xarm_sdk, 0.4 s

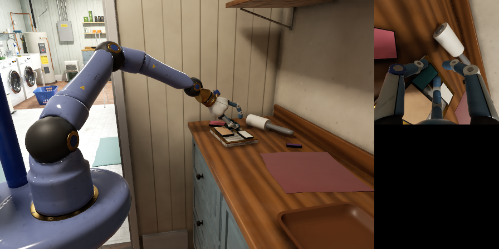R 741 193 51, 76 -12 -64, 16 -92 37, 37, tips 0 -28 147, 19 11 145, -24 15 147. Base. Camera 102 -636 409, 41 84 -34, 90 -44 -2
arm.set_servo_cartesian([740.8, 193.3, 50.6, 149.9, -42.6, 31.5])
arm.set_gripper_position(219)
arm.move_thumb(0.0, -28.3, 146.6)
arm.move_index(18.8, 11.3, 145.4)
arm.move_middle(-24.3, 15.0, 147.4)
base.move(0.0, 0.0, 0.0)

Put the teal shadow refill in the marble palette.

arm.set_servo_cartesian([740.7, 193.4, 50.6, 150.0, -42.6, 31.4])
arm.set_gripper_position(257)
arm.move_thumb(0.0, -31.3, 146.7)
arm.move_index(25.1, 14.2, 146.4)
arm.move_middle(-25.8, 14.7, 147.4)
base.move(0.0, -0.2, 0.0)
